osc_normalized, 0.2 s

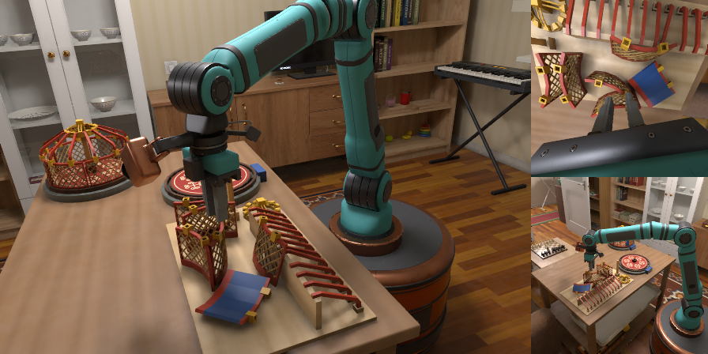R 800 -87 140, 0 1 -100, 36 93 1, 21. Base. Camera 1317 313 489, -80 -45 -40, -47 88 -6

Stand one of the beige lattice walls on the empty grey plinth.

[-0.249, -0.261, 0.001, -0.002, 0.006, -0.211, 0.61, 0.000, 0.000, 0.000]
